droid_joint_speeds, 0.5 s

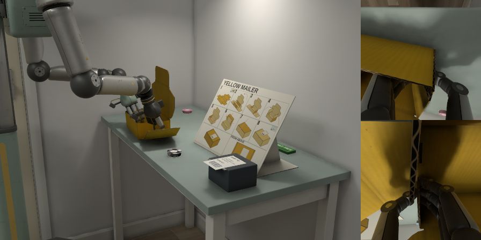R joints 9 15 -36 87 -9 -69 -39, 525 -109 29, 36 -2 -93, 8 100 1, 0, tips 0 -12 143, 23 4 146, 0 3 146, -23 2 146. L joints -3 -3 -5 90 -20 -69 -71, 500 106 29, 28 -20 -94, 11 98 -18, 32, tips 0 26 144, 23 -25 146, 0 -24 146, -23 -23 146. Torso joints 924. Base. Camera -199 -1561 526, 48 84 -27, 87 -49 0

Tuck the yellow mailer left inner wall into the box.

[0.00, 0.00, 0.00, 0.00, 0.00, 0.00, 0.00, 1.00, 0.000, 0.000, 0.000, 0.000, 0.000, 0.000, 0.000, 0.000, 0.000, 0.000, 0.000, 0.000, 0.00, -0.01, 0.05, 0.00, -0.04, 0.00, -0.01, 0.91, 0.000, -0.014, -0.004, 0.000, 0.012, -0.002, 0.000, 0.013, -0.002, 0.000, 0.013, -0.002, 0.000, 0.000, 0.000, 0.000]
